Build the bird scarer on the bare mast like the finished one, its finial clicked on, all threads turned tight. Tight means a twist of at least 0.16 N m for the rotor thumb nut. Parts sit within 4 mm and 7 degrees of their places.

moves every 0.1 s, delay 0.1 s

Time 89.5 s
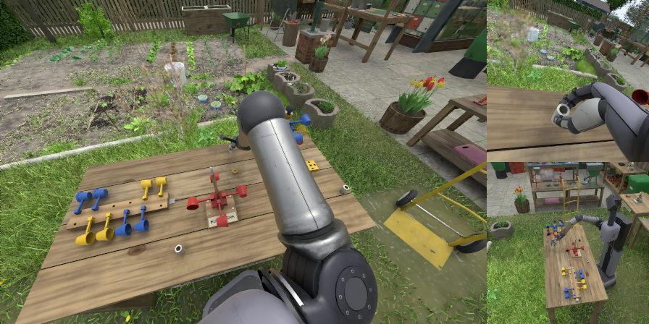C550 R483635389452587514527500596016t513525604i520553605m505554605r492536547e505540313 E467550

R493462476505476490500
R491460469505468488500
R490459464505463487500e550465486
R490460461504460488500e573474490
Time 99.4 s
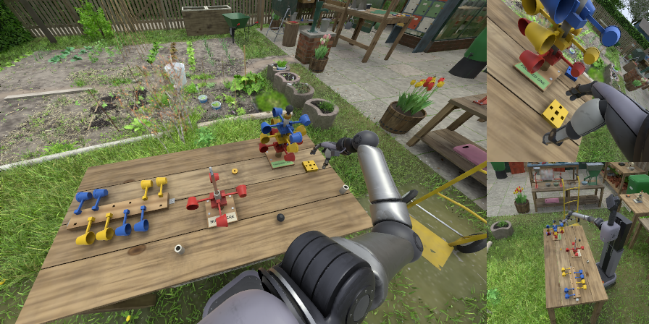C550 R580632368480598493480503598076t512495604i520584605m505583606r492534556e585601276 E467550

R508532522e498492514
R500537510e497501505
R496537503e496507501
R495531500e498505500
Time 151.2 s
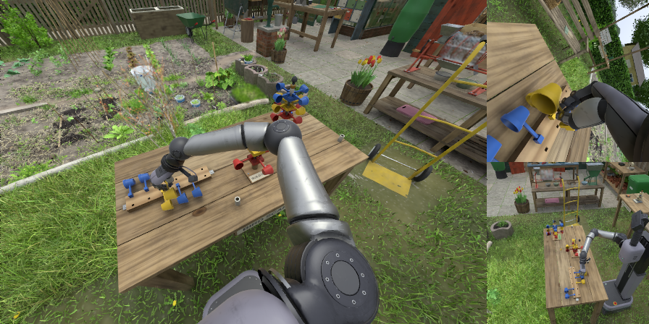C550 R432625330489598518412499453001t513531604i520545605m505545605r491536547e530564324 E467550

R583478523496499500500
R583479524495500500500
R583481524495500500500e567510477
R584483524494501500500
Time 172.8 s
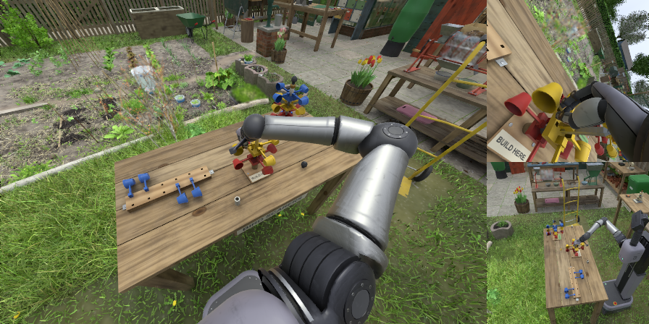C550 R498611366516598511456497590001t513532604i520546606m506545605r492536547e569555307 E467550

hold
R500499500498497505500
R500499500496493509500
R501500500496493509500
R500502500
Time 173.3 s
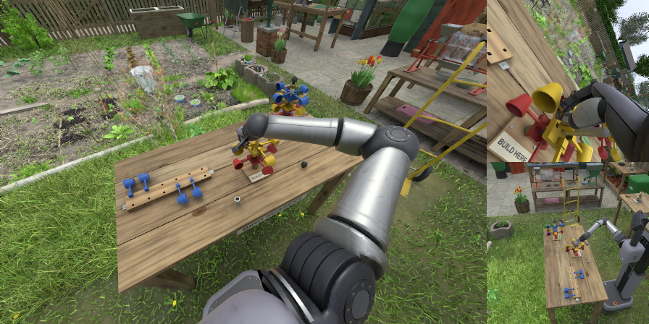C550 R498611366508599509451496587001t513532604i520546606m506545605r492536547e571557306 E467550

R499503499499498503500
R499504499
R499504499
R500504499
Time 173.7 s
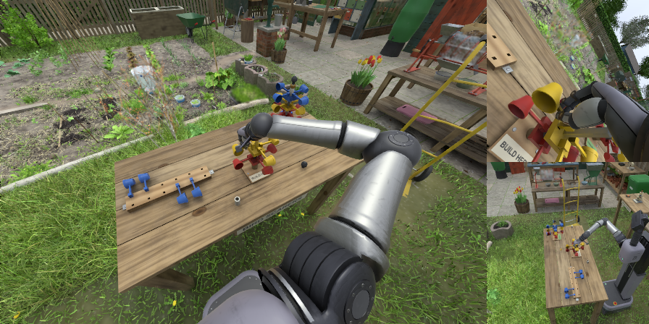C550 R498612366506599508451496587001t513532604i520546606m506545605r492536547e572558305 E467550

R499504499502500498500
R499505499503500495500
R498504499
hold
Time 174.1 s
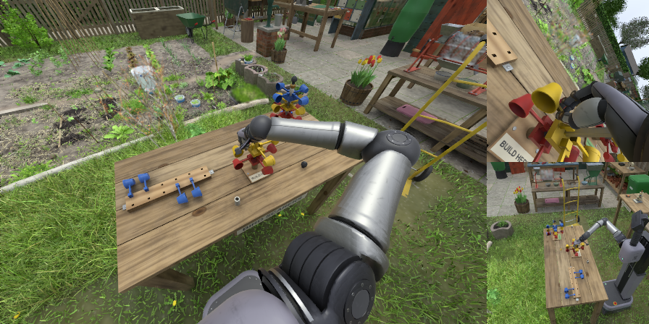C550 R498614366510599510450496587001t513532604i520546606m506545605r492536547e571558306 E467550

hold
hold
hold
R499502499501500498500
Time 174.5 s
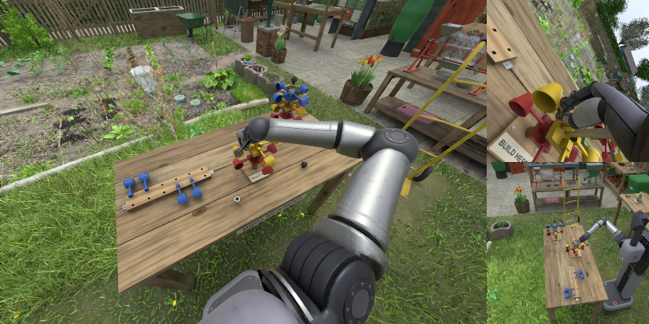C550 R498614366510599511450496587001t513532604i520546606m506545605r492536547e571558306 E467550

R498506498501500497500
R498509498502500496500
R498510497502500496500t500511496i499494497m499495498
R498507498t500504499i500498499m500498499
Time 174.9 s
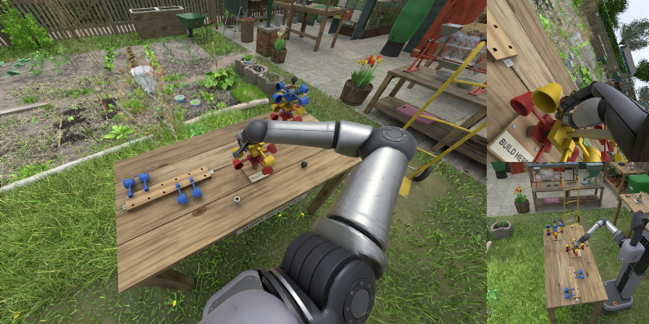C550 R498617366514598512450496587001t513532604i520545606m506545605r492536547e569557307 E467550

Rt500499500i500501500m500501500
Rt500498500i499502500m500502500
Rt500497500i500503500m500503500
Rt500496500i500504500m500504500
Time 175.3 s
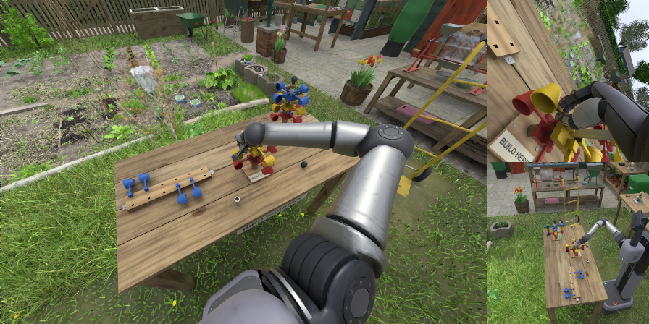C550 R498618366515598513450496587007t513529605i520548606m506548605r492536547e569556308 E467550

Rt500492500i500510500m500509500r500499504
Rt500494500i500508500r500498506
Rr500498507
hold
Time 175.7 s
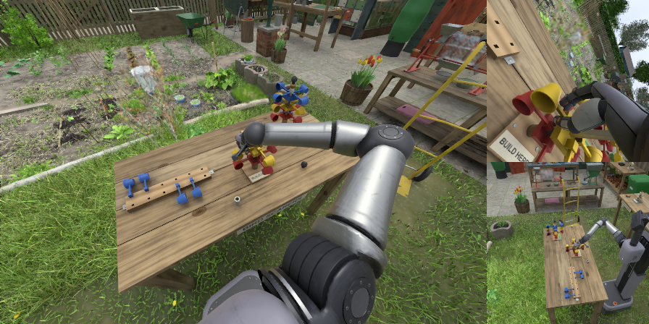C550 R497618366515598513450496587021t513523605i520556606m506556605r492534552e569556308 E467550

Rr500500503
hold
hold
Rr500500501
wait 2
R499492499
R498484498t500496500i500503500m500504500
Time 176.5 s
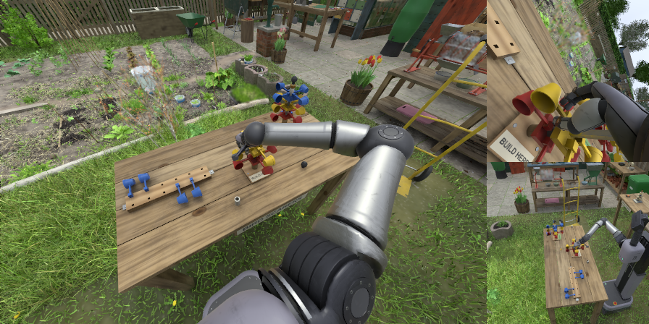C550 R498618366515598513450496587022t513522605i520557606m506557605r492534555e569556308 E467550

R495472495499499501500t500490500i500509500m500510500
R492465490498499502500t500491500
R494466479495497507500
R499473468492496513500
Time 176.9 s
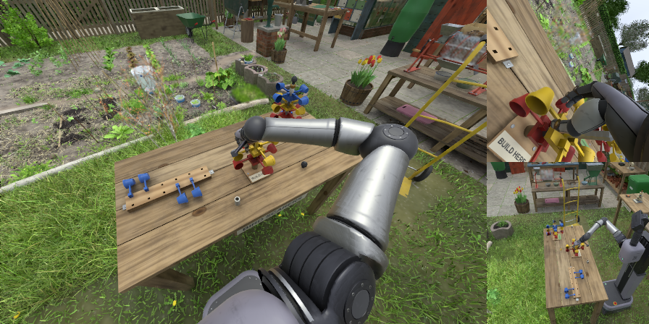C550 R496610364514598512450497586038t513514605i520565606m506565605r492534555e570555306 E467550

R507486453487495521500
R512499443483496529500
R515519440479498535500e541597442
R515538443477500537500
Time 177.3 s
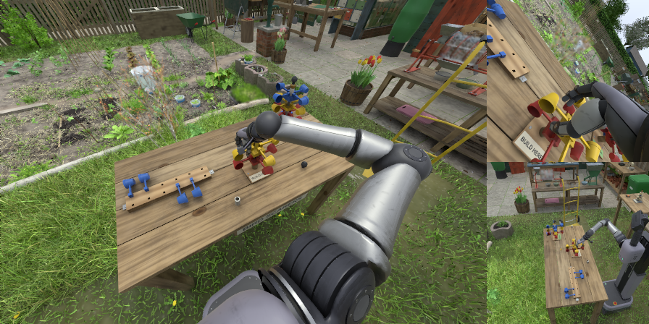C550 R498606350491600498447496585041t513513605i520566606m506566605r492534555e583575295 E467550

R516555453477503536500
R515565464478505532500
R509566474481506526500e501551442
R500561481486505519500e496535460
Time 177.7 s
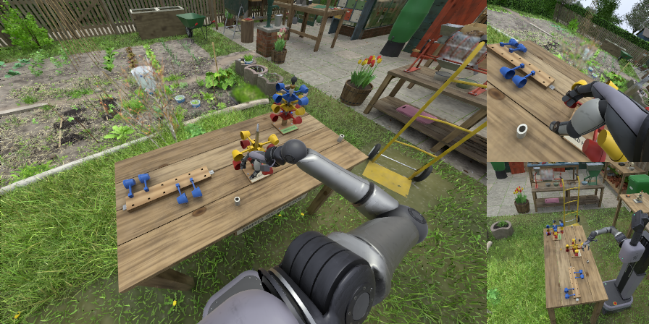C550 R501622335455586476450497586041t513513605i520566606m506566605r492534555e587599273 E467550

R489553484491503511500e494524479
R480545485e494515493
R478536487e495510500
R481527489
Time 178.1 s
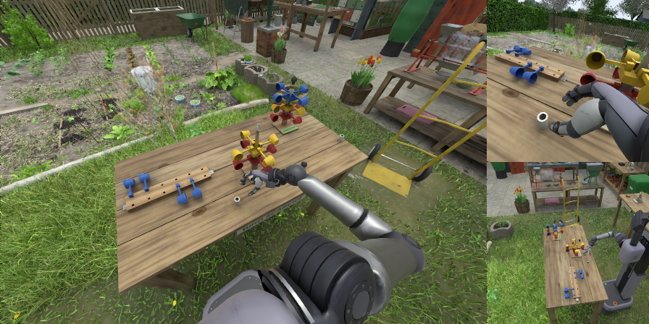C550 R498638330443577470453500588041t513513605i520566606m506566605r492534555e585605269 E467550

R488516493
R493508496
hold
hold
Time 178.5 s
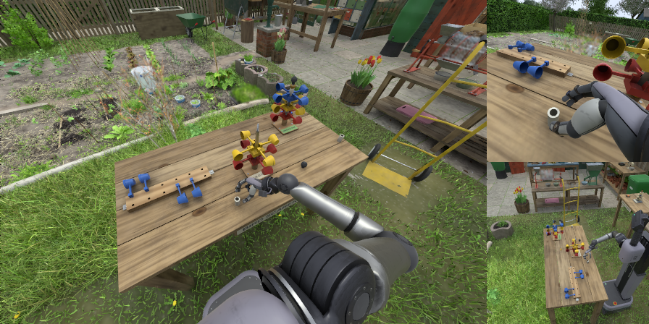C550 R494644327443576470453500588041t513513605i520566606m506566605r492534555e584607269 E467550

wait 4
R499500500
R498500501
hold
hold
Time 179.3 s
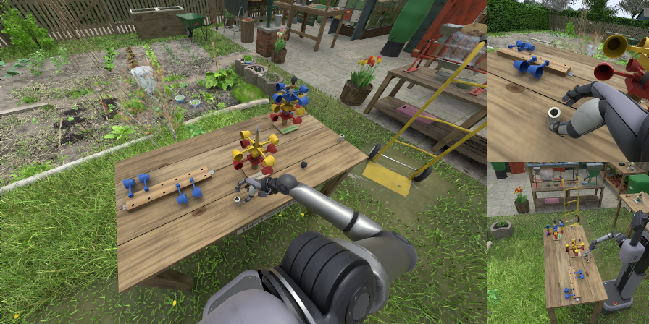C550 R494644328443577470453500588041t513513605i520566606m506566605r492534555e584607270 E467550

hold
hold
R497505498500501500500t500503500i500497500m500496500
R494510496t500505499i500497499m500498499
R491514495t500503500m500497500
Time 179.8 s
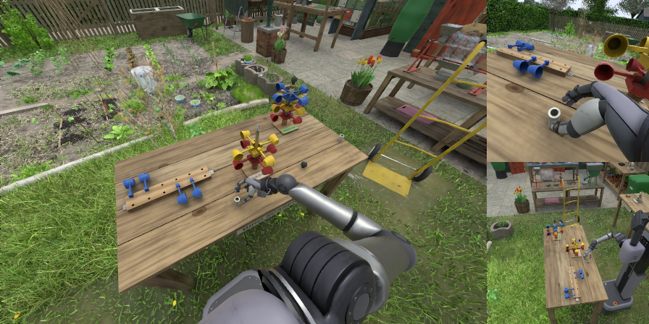C550 R493645327443576470453500588037t513515604i520564606m506564605r492534555e584607270 E467550

R489514494t500505500i500497500m500498500
R491510495t500500501i500500501
Rt500499500
Ri500501500
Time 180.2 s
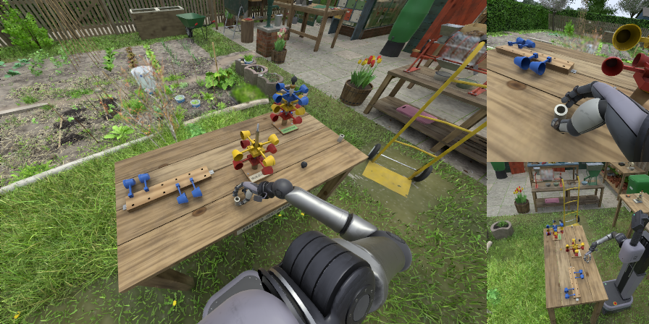C550 R491649326443576470454500589033t513517605i520563606m506562605r492534555e583609270 E467550

Rt500505500i500494499m500496500
Rt500505500i500493499m500495500
Rt500505500m500495500
Rt500505500i500495500m500495500
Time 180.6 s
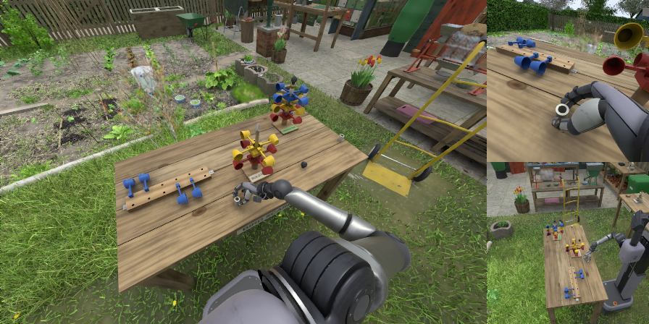C550 R490649326443576470454500589024t513521605i520557605m506558605r492534555e583609270 E467550

Ri500496500m500495500
Rt500504500i500496500m500495500
Rt500501500i500500499m500499500
Rt500507498i500498499m499498499r500500499
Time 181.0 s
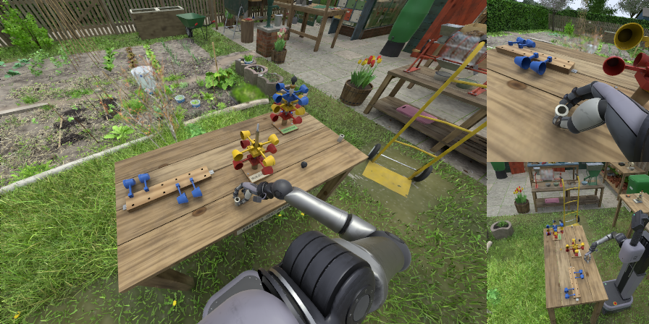C550 R490649326443576470454500589019t513522605i520554605m506554606r492534555e583609270 E467550

Rt501512496i499496499m499496498r500500497
Rt501515495i499494499m499494497
R499499500t501513496i499493498
R499495500i499492498m500493497r500500498
